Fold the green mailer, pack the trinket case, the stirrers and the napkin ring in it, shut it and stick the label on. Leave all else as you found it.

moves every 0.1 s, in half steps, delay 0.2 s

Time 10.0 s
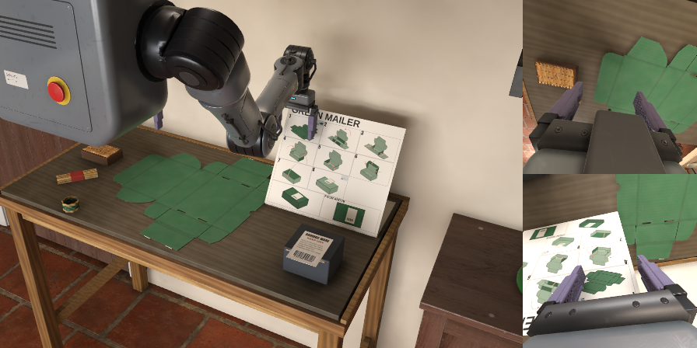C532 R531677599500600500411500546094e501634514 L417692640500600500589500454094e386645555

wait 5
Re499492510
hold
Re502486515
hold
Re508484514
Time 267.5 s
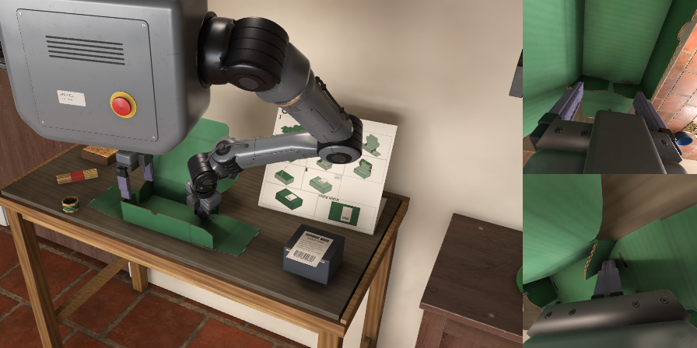C532 R469724562492591541571534438000e551637516 L421712578501600501456501410093e353614580

R546498416479496500500e542480460
R547496413478494501500
R542496412478492501500
R525500407477490504500
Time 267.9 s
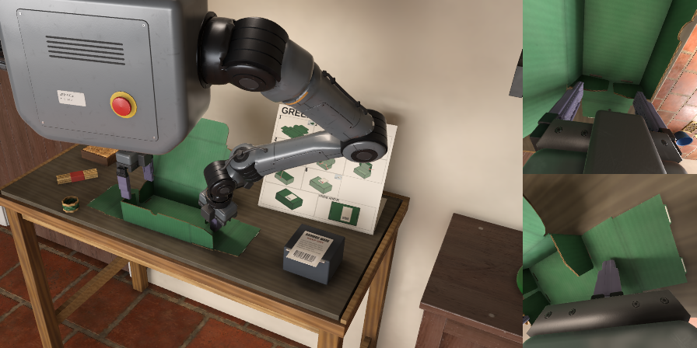C532 R479723546490594533573529438000e562632508 L421712578500600501456501410093e353614580

R501502412477490504500
R472502426481490504500
R448504454486492503500
R438508485489496501500
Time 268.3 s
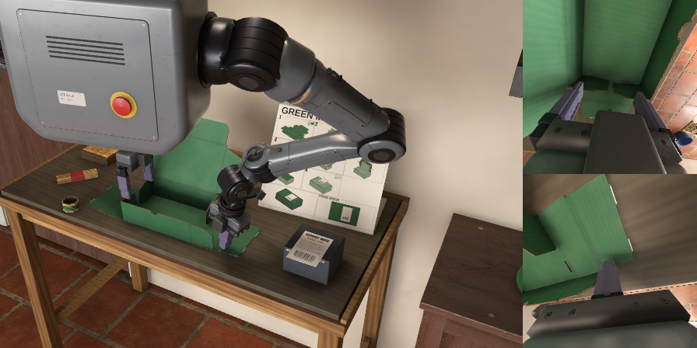C532 R485723527486598516576520439000e568628501 L421712578500600501456501410093e353614580

R447508516
R468504537e464516541
R492504546
R511502551
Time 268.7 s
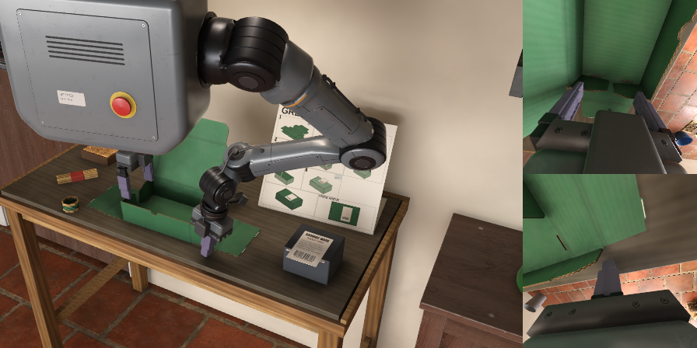C532 R473724523484598508578517440000e559636507 L421712578500600501456501410093e353614580

R517500550
R512500553
R498500554
R483500551
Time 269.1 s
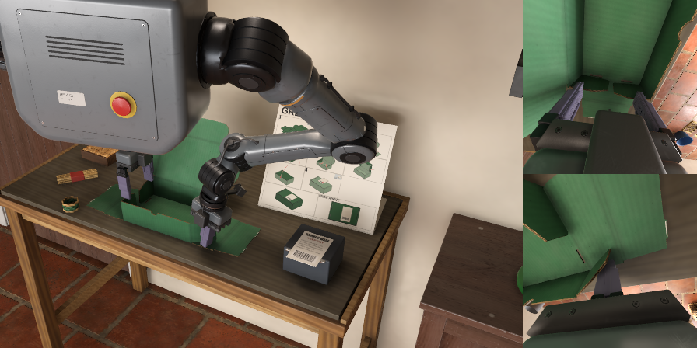C532 R473724534484598508578517440000e556635513 L421712578500600501456501410093e353614580

R470500545
R459500533
R452500521
R449500508
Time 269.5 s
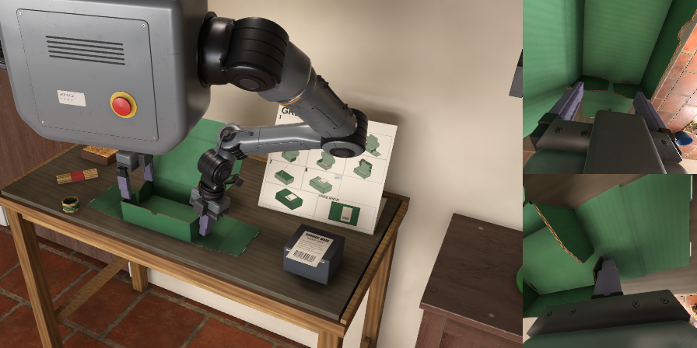C532 R470724545484598508578517440000e551635519 L421712578500600501456501410093e353614580

R452500497
R459500489
R471500486
R484502488
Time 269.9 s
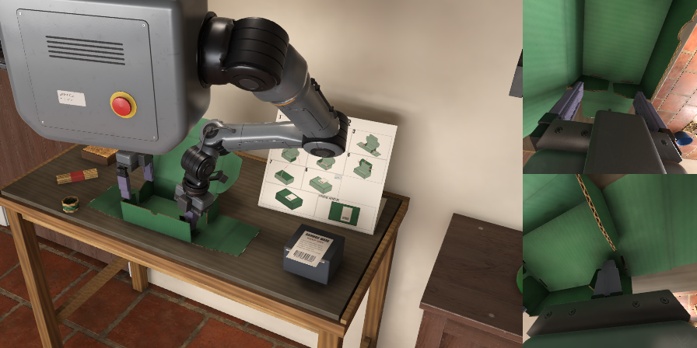C532 R459724548484598508578517440000e542639524 L421712578500600501456501410093e353614580

R492502493
hold
R506500499
R517500502
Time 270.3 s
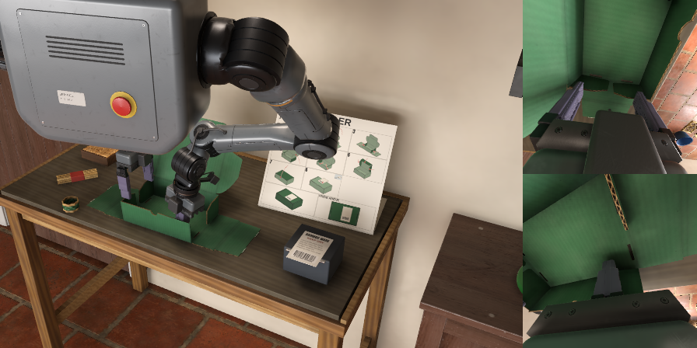C532 R454724547485598508578517440000e538640525 L421712578500600501456501410093e353614580

R535500505
R553500504
R569498495
R575496482
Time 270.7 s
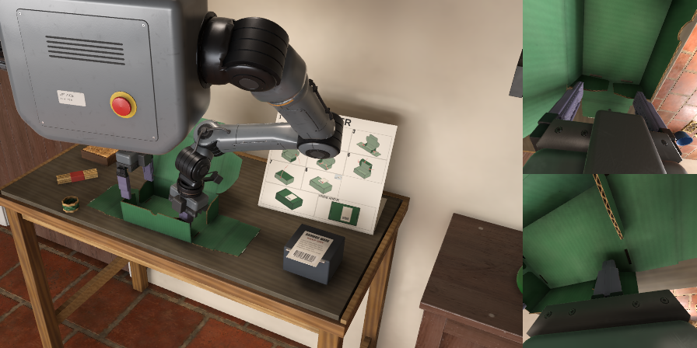C532 R458724548484598508578517440000e541639524 L421712578500600501456501410093e353614580

R568494477e559470471
R549494481
R528496489
R512500493
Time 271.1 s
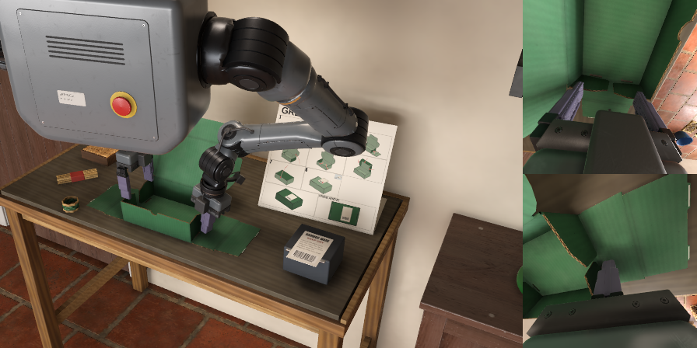C532 R473723545484598508578517440000e554634518 L421712578500600501456501410093e353614580

R504500495
R501500497
hold
R507500496499498498540
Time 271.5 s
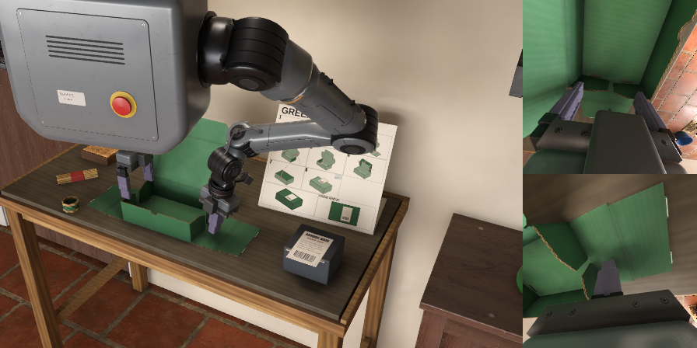C532 R477723544484598508578517440000e557632516 L421712578500600501456501410093e353614580

R522500490498496497540 L497522495
R544500480499492494540 L497524495
R569498468497488490540
R588496461495486487540 L497526495
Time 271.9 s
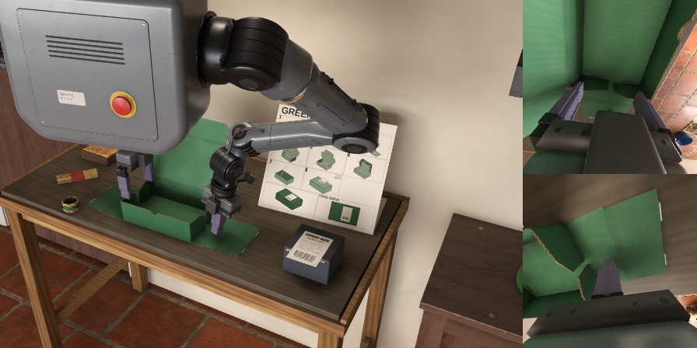C532 R480723543486599507580515442000e558631516 L421712578501600501456501410093e353614580

R598496458494484485528
R596500459494484485500
R582508462494488490500
R559518471496492493500
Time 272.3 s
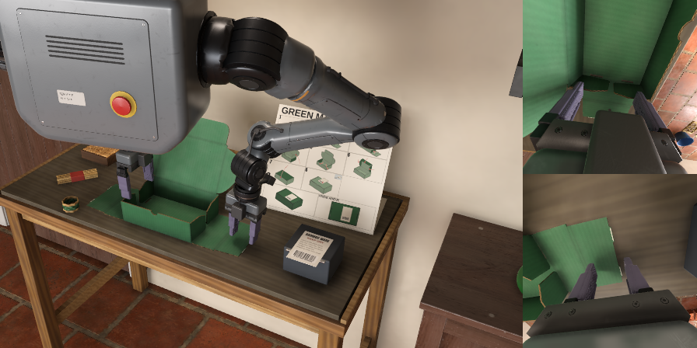C532 R499722535495600503587505451050e567625509 L421712578501600501456501410093e353614580

R536526482
R514526492
R501520497
R491514500
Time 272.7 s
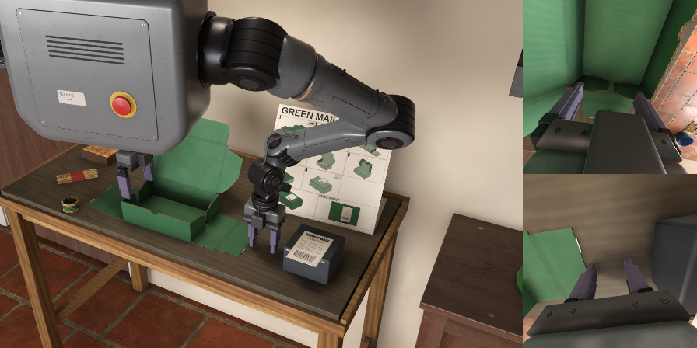C532 R510726531500600500590500456050e572621503 L421712578501600501455501410093e353614580

R486506503
R481506506
R475504509
R481504506
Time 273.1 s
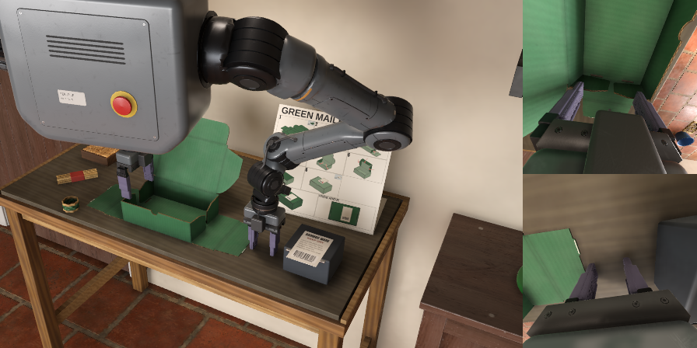C532 R510728531500600500590500456049e571622504 L421712578500600502455502411093e353614580

R489504501
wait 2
R489504501
R489502501
R489500501
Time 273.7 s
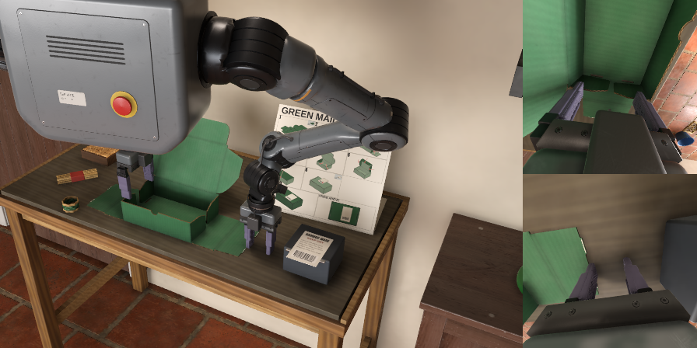C532 R508728532500600500590500456048e570624505 L421712578500600502455502411093e353614580

R489496501
R488488502
R486478503
R483472507
R482470508e498490517
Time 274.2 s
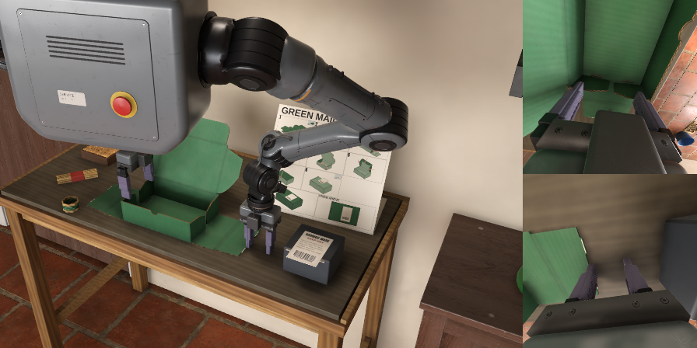C532 R507727532501600500590499456048e569624506 L421712578501600502455502411093e353614580

R478468510
R470466512
R462468517
R455476521503500505500
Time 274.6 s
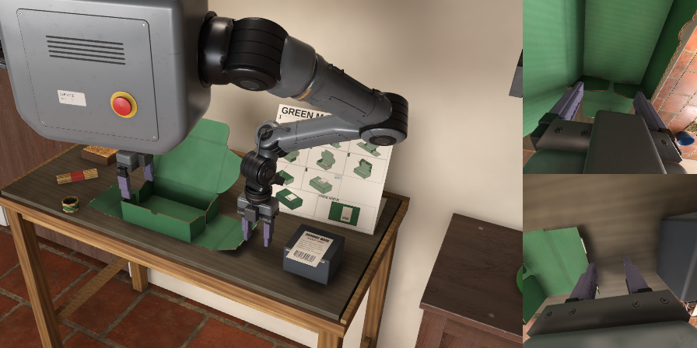C532 R506720533501600499590499456048e570622509 L421712578500600502455502411093e353614580

R448494523505500513500
R447514524510500522500
R462530515512500525500
R485532506512500525500
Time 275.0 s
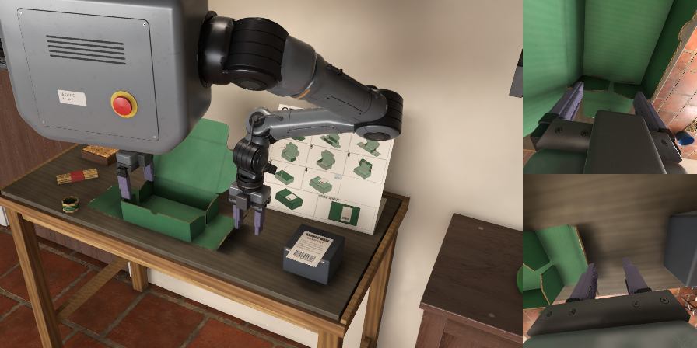C532 R498715536496600501590504456049e568622512 L421712578500600502455502411093e353614580

R500536500504500507500
R508536493494500485500
R506532494489500476500
R504526495488500475500
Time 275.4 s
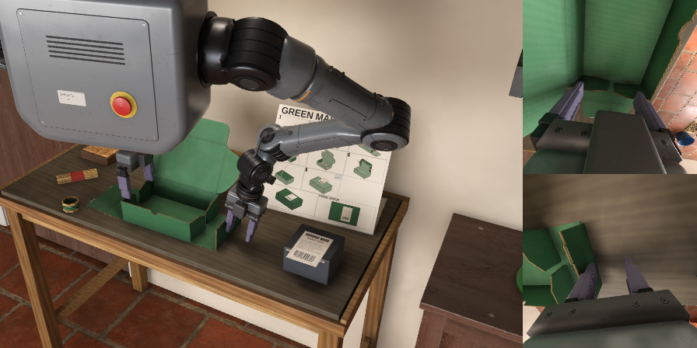C532 R494722539484598507588518456050e570623505 L421712578501600501455502411093e353614580

R497518499492500482500
R490510503
R492506502
R490504503
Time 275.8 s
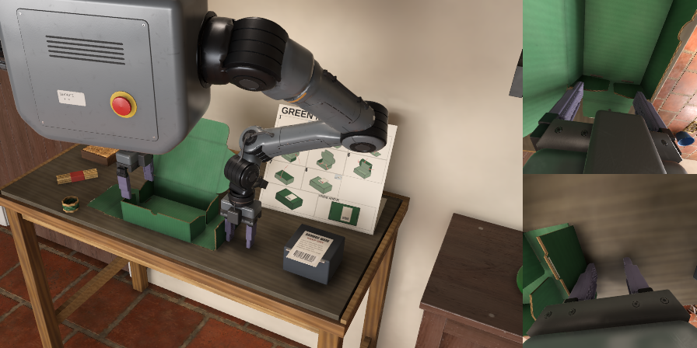C532 R494727538499600500590501456049e561629514 L421712578501600501455501411093e353614580

hold
hold
hold
R492502502
R492496502
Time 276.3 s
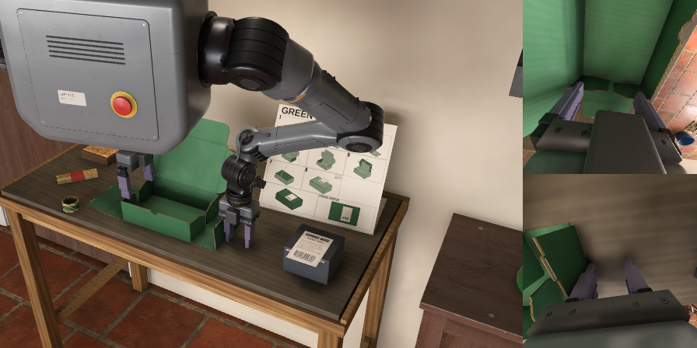C532 R494728539500600500590500456048e560630515 L421712578500600501455502411093e353614580

R492486502
R492476502501500502500
R489468504503500505500
R483464507503500510500
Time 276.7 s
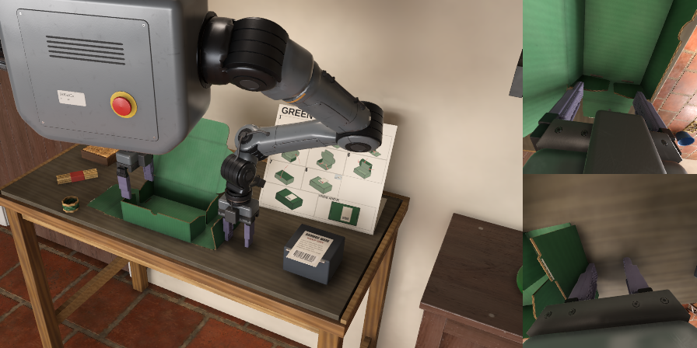C532 R494726539500600500590500456049e559630516 L421712578501600501455502411093e353614580

R478460510507500517500
R470458512513500523500
R464462514517500534500
R459468517520500544500
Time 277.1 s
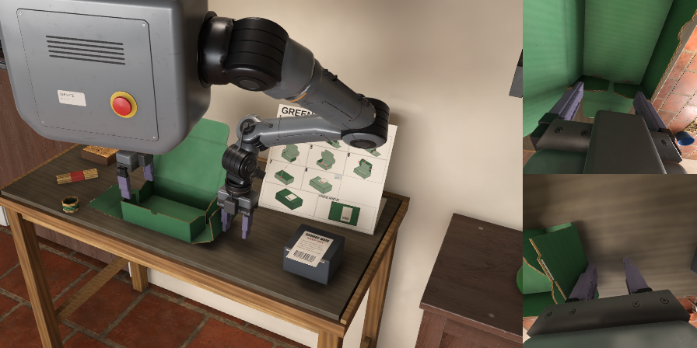C532 R491719540494600503589507456049e563627514 L421712578501600501455502411093e353614580

R455478519524500551500
R450484522527500551500
R450490522523500544500
R449494524517500534500e497512486
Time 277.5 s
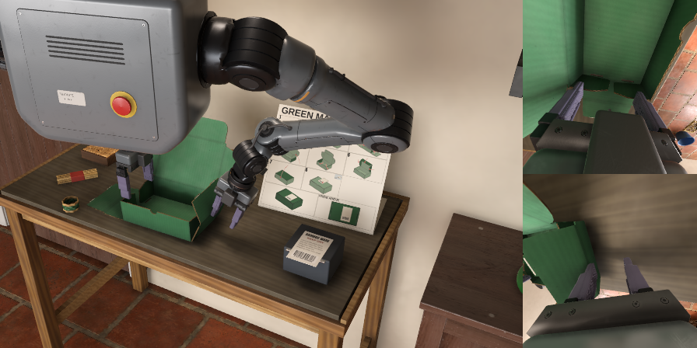C532 R482713544464592517582540459049e572623500 L421712578500600502455502411093e353614580

R451494523510500517500
R452494521500500500500
R462500515489500481500
R475506509482500464500
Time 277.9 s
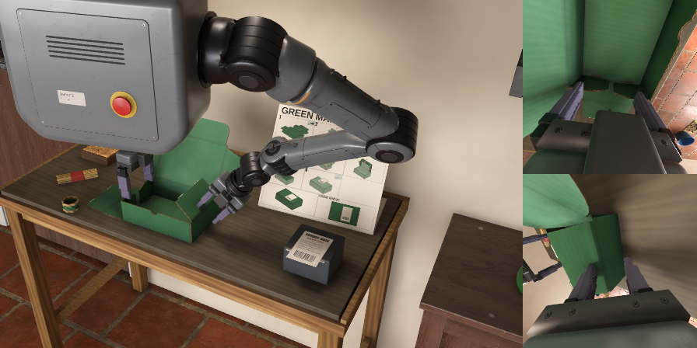C532 R471711550444578528570563466049e571625496 L421712578501600501455501411093e353614580

R489512504476500454500
R496518500474500450500
R501518497476498449500
R502512496477498451500e386496616
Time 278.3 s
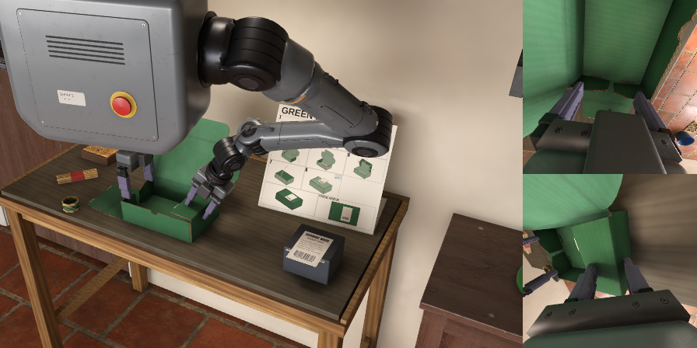C532 R465712553462591518581542459050e561630513 L421712578501600501455501411093e353614580

R505506497483500462500e405476600
R509504500489500472500e436474569
R509502500494500485500e464484534
R505502497
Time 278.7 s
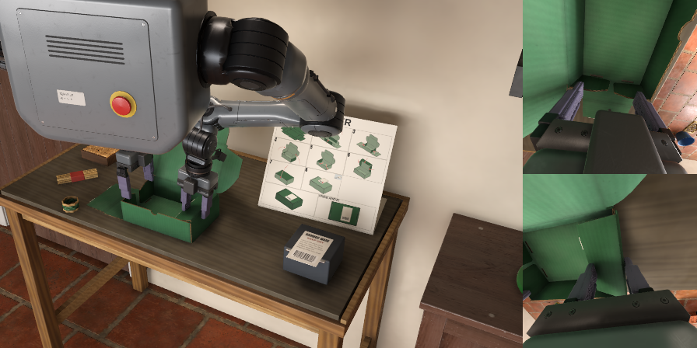C532 R464714553493600503590508456050e540630535 L421712578501600501455501411093e353614580

hold
R502502496499500498500
hold
hold
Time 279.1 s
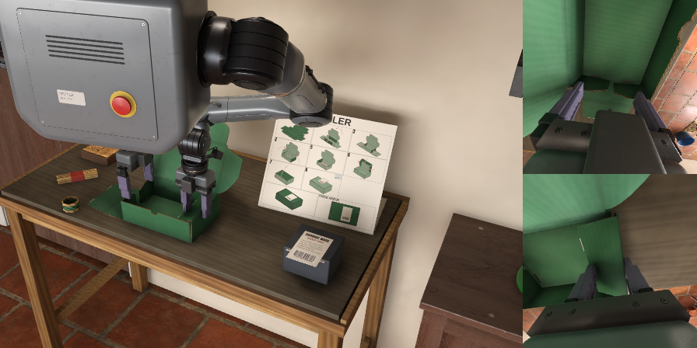C532 R465714553499600500590501456050e535628540 L421712578501600501455501411093e353614580

R502502496501500502474
R504502495e513490502
R508502493503500505500e521490497
R508500493505500509500
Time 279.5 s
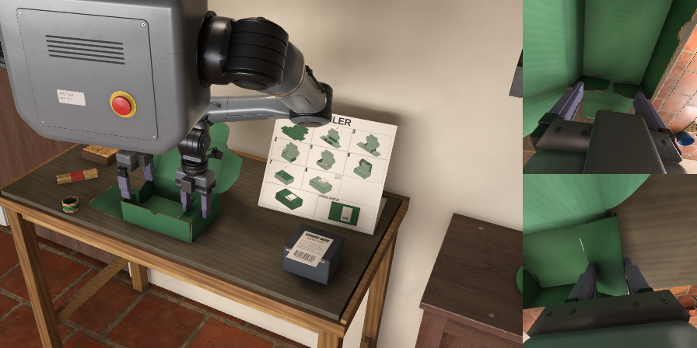C532 R465714553499600500590501456050e536628539 L421712578501600501455501411093e353614580

R506502494504500511500
R502502496504500511500
R506504494505500509500
R508506493504500507500
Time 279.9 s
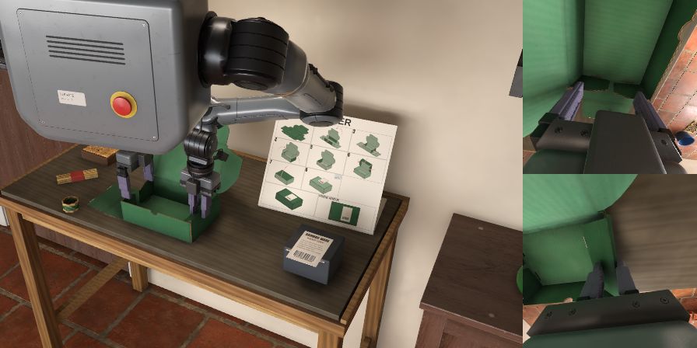C532 R467714552494600503590507456025e542626537 L421712578501600501455501411093e353614580

R506506494503500505500
R504504495502500503500
R504504495
hold
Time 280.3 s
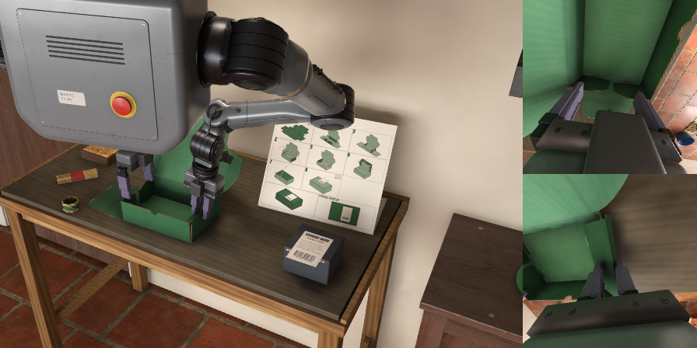C532 R468714551488599506589513456024e547626533 L421712578501600501455501411093e353614580

hold
R504504495499500498494 L496526493497500502494
hold
hold
hold
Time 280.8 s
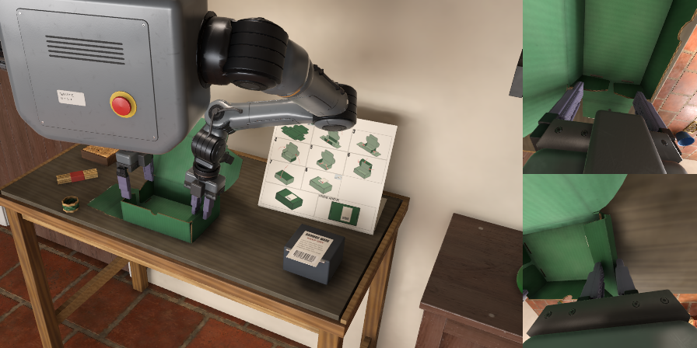C532 R468715551487599507589514456024e548626532 L421712578501600501455501411093e353614580

R504502495500500500494
hold
R502502496497500499494
hold
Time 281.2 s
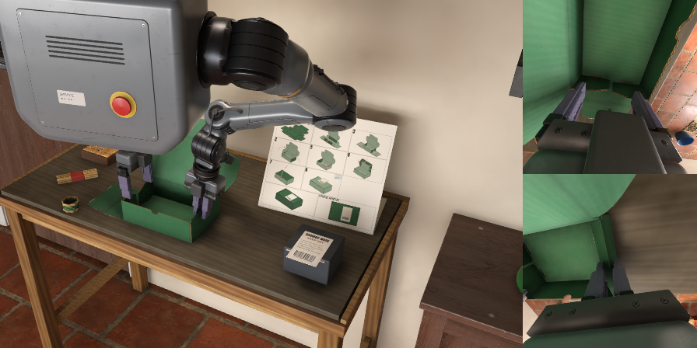C532 R468715551487599507589515456016e548626532 L421712578501600501455501411085e353614580

R502502496500500500494
R502502496500500500504
hold
R502504496
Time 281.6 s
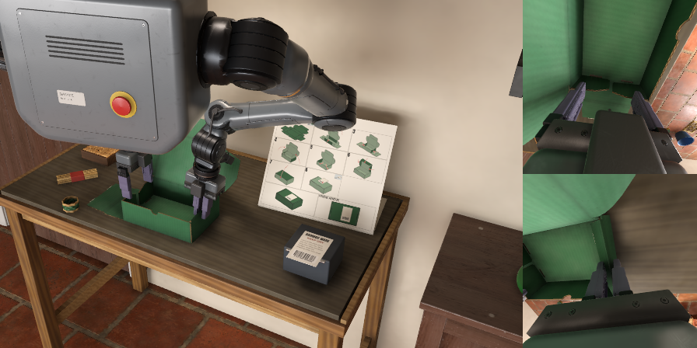C532 R468715551487599506589514456015e548626532 L421712578501600501455501411085e353614580

R504508495
R506512494
R506518494
R506524494
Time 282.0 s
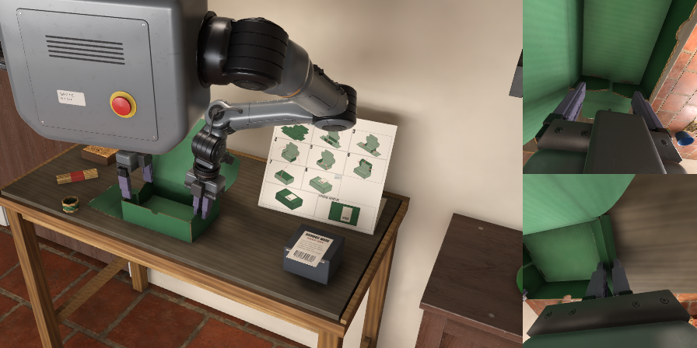C532 R468715551487599506589514456015e548626532 L421712578501600501455501411085e353614580

R506528494
R506532494499500498504
R504532495
R504528495498500497500
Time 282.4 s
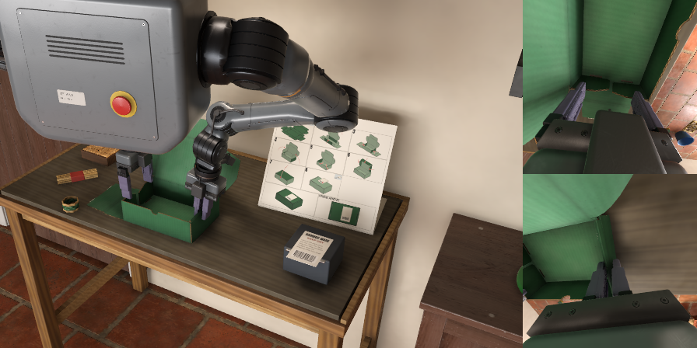C532 R468716551486599507589515456014e548627531 L421712578501600501455501411085e353614580

R505522493497500495500
R505522493495500491500
R505522493494500490500
R503522494493500488500
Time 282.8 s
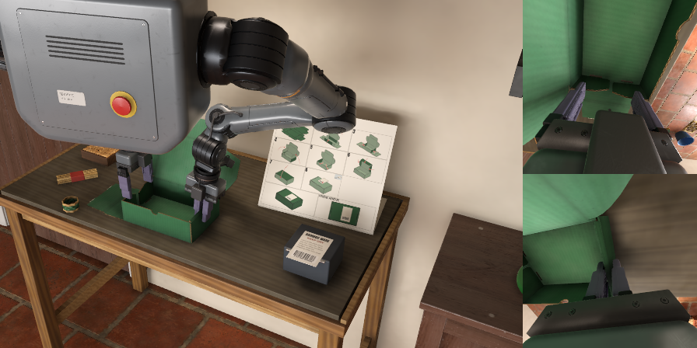C532 R468717551488599506589513456013e547628532 L421712578501600501455501411085e353614580

R503520494493500488504
R503520494494500490500
R503520494495500491500
R501520495496500493500
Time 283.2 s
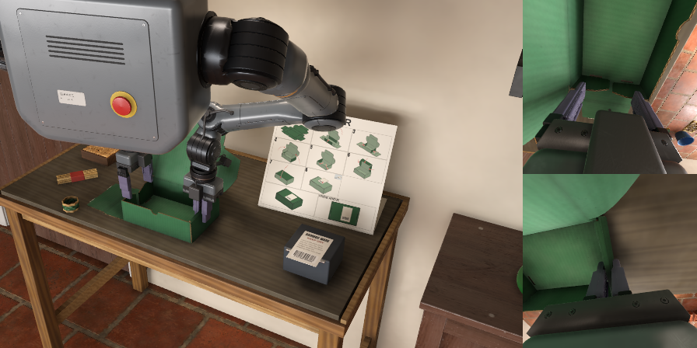C532 R469718551495600502589505456013e542628536 L421712578501600501455501411085e353614580

R501516495
R501508495e489494513
R501502495e491486517
R501498495e491486517
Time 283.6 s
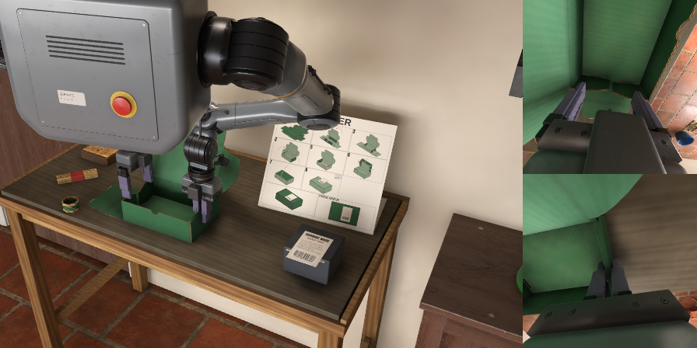C532 R469718551498600500590502456013e539628537 L421712578500600501455501411085e353614580

Re494488513
R501498495
hold
hold
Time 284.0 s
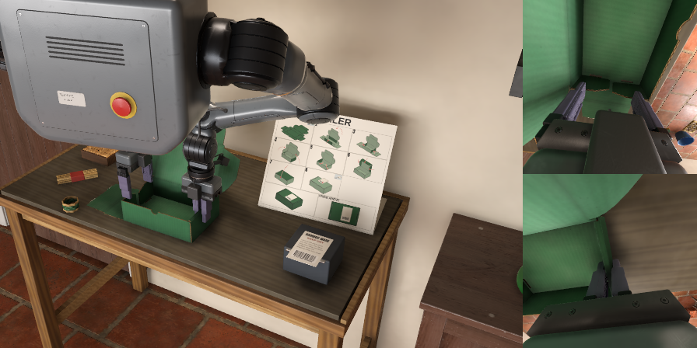C532 R469718551499600500590501456013e539625540 L421712578501600501455501411085e353614580

hold
R501502495499500498510
R501502495499500498507
hold
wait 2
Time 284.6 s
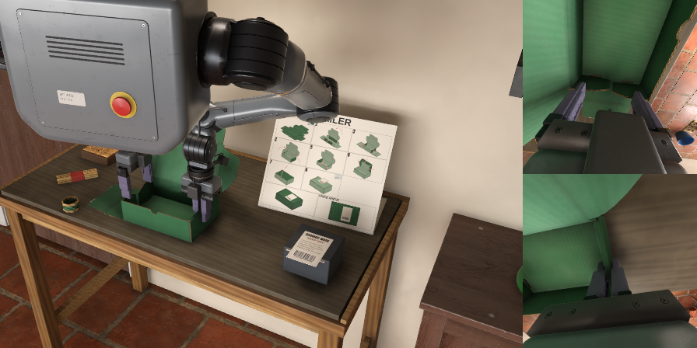C532 R469718551499600500590501455013e539625540 L421712578500600501455501411085e353614580

hold
R503498498
R503494498501500502500
R501490497503500505500
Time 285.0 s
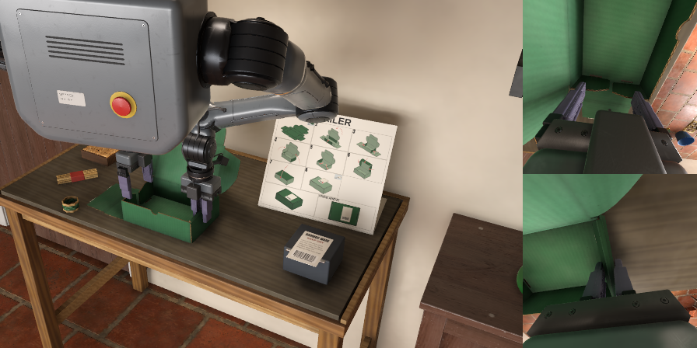C532 R469718551499600500590501455020e538625540 L421712578501600501455501411086e353614580

R502488499505500509500
R502488499505498513500
R502492499505500513500
R501498497506500510500
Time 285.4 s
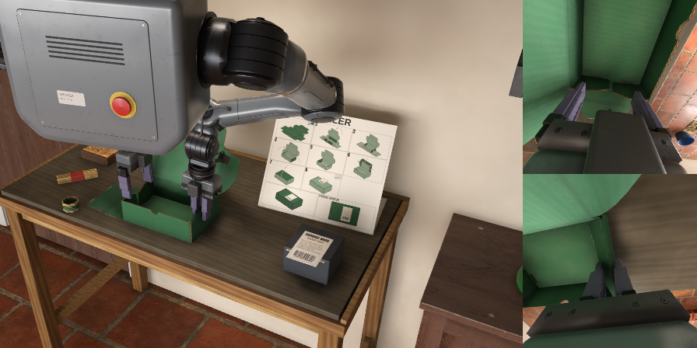C532 R468716551494600503589507456020e541624539 L421712578501600501455501411086e353614580

R501500497505500509500
R501500497503500505500
hold
hold
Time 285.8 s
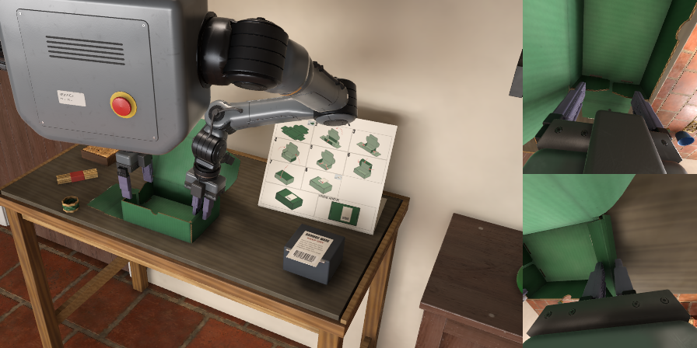C532 R468715551486599507589515456020e548624535 L421712578501600501455501411086e353614580

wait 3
R500502496
hold
hold
R500502496498500501492
hold
hold
R500500496500500500493
